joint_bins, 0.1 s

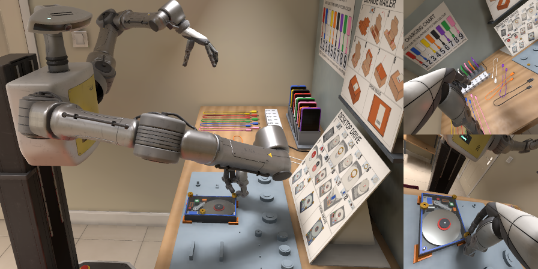R joints 84 45 -100 65 -36 80 65, 605 -122 52, -3 2 -100, -72 70 3, 1, tips 18 38 123, 19 62 124, 7 49 68, -11 46 60. L joints 61 120 -35 137 100 -65 47, 451 419 335, 0 0 -100, -100 0 0, 104, tips 9 10 133, 25 -112 135, 6 -113 135, -11 -113 131. Torso joints 642. Base. Camera 604 -1133 662, -9 92 -38, 100 9 -2

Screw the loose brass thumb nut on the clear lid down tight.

127 141 126 148 127 93 166 0 128 128 128 128 128 128 128 128 128 128 128 128 128 128 128 128 128 128 128 255 128 128 128 128 128 128 128 128 128 128 128 128 128 128 128 128
